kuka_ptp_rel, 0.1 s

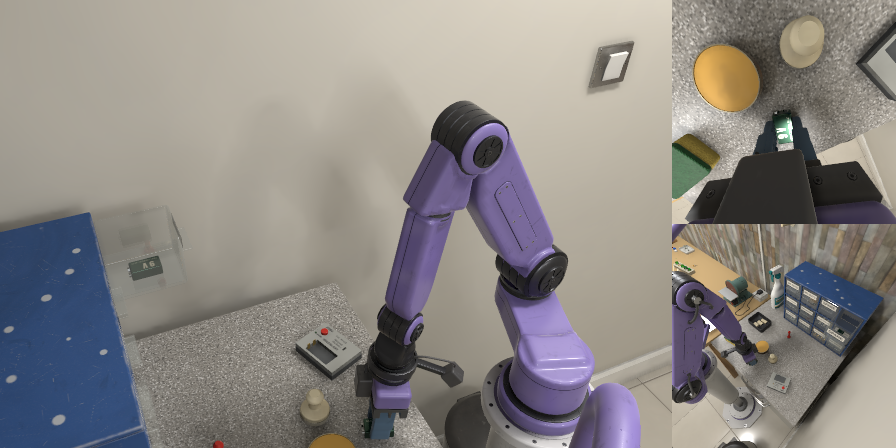R joints 65 -115 27 144 -22 6 47, 218 58 23, 8 3 -100, 42 -91 0, 25. Camera 63 661 878, 28 -74 -61, -93 -36 1

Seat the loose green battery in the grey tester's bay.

PTP_REL {A1 -2.91, A2 2.54, A3 -3.77, A4 1.60, A5 3.59, A6 1.94, A7 -2.78}
GRIP(0.3)
